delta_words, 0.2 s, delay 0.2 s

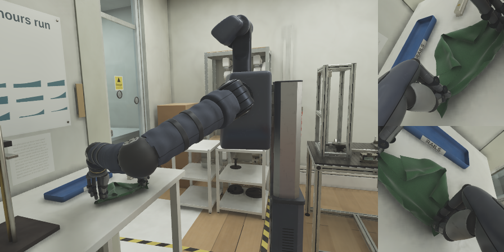R -217 387 1018, 0 100 0, -83 0 56, 0, tips 14 39 124, 18 51 126, 4 47 126, -13 47 121, -27 49 109. L -342 388 901, 0 100 1, 41 1 -91, 0, tips 14 -46 123, 23 -44 124, 5 -48 126, -13 -47 122, -27 -49 109. Base. Camera 421, -1 14 99, 100 4 0

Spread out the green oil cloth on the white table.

R left 6 up 21 away 7 tipaway 0t504523490i501486494m501493496r500500500l500501500 L left 6 up 21 away 8t504481491i496508496m500508496r500500500l500500500 B500500500
